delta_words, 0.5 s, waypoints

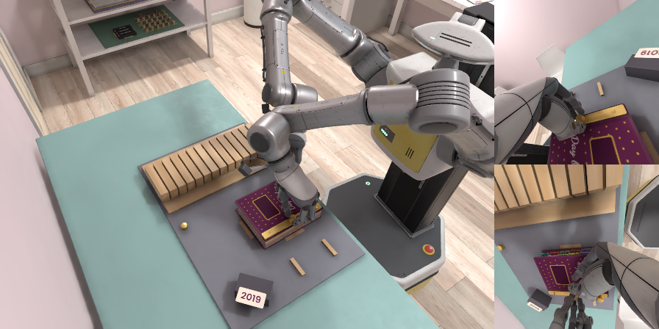R 89 768 617, -22 18 -96, 4 98 18, 0, tips 17 39 134, 17 63 135, 7 47 81, -11 43 71. L 122 784 526, 0 100 0, -76 0 65, 11, tips 16 -33 134, 26 -61 136, 6 -61 135, -11 -44 71. Base. Camera 853, 0 75 67, 100 -1 0

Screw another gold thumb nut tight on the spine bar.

R left 1 down 3 tipaway 0 open 1t500500500i500500500m500503502r500500500 L left 1 down 1 cw 13 close 11t502474491i497514494m499514494r500500495 B500500500
